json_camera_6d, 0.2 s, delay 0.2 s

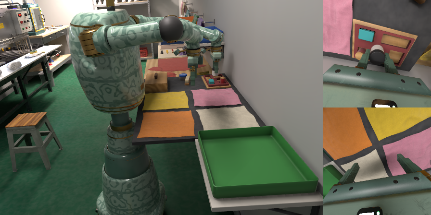R 161 -142 1270, 7 91 42, 18 -42 89, 110. L 346 -241 1637, 6 91 41, -1 -41 91, 39. Base. Camera 583, -7 -91 -42
{"right": {"position": [0.161, -0.142, 1.270], "rotation": [-0.981, -0.014, 0.195, 0.182, -0.423, 0.887], "gripper": 0.110}, "left": {"position": [0.346, -0.241, 1.637], "rotation": [-0.998, 0.063, 0.013, -0.014, -0.410, 0.912], "gripper": 0.039}, "base": [0.000, 0.000, 0.000]}

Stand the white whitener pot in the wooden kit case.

{"right": {"position": [0.161, -0.142, 1.270], "rotation": [-0.981, -0.014, 0.195, 0.182, -0.424, 0.887], "gripper": 0.110}, "left": {"position": [0.383, -0.230, 1.654], "rotation": [-0.997, 0.071, 0.016, -0.015, -0.416, 0.909], "gripper": 0.035}, "base": [0.000, 0.000, 0.000]}
